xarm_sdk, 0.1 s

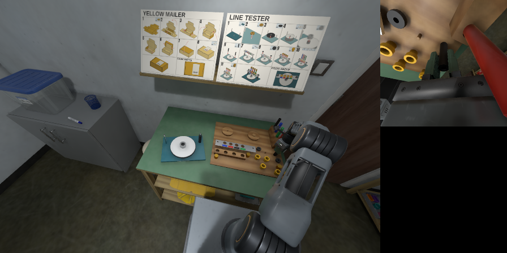R 566 -252 68, -1 1 -100, 59 -81 -1, 19. Base. Camera 17 184 774, 65 15 -74, 22 -98 0
arm.set_servo_cartesian([566.1, -251.9, 67.7, -179.4, 0.1, 36.2])
arm.set_gripper_position(171)
base.move(0.0, 0.0, 0.0)

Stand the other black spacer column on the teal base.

arm.set_servo_cartesian([566.2, -252.0, 74.6, -179.4, 0.1, 36.2])
arm.set_gripper_position(80)
base.move(0.2, 0.0, 0.0)
